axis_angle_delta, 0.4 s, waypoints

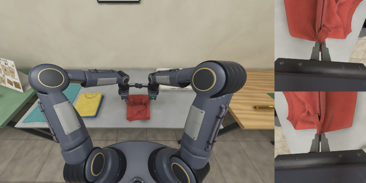R 459 -96 123, 0 5 -100, 100 2 0, 4. L 460 80 123, 0 -5 -100, -100 -2 0, 5. Base. Head 0 50. Camera 50 0 709, 64 0 -77, 0 -100 0

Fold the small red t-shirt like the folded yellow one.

right position: -3.0 0.0 -2.5; rotation: 0.02 1.00 0.04 0.7; gripper: 0.2
left position: -3.5 0.0 -2.5; rotation: 0.02 0.99 -0.12 0.5; gripper: 0.0
base: 0.0 0.0 0.0
head: 0.1 -0.2
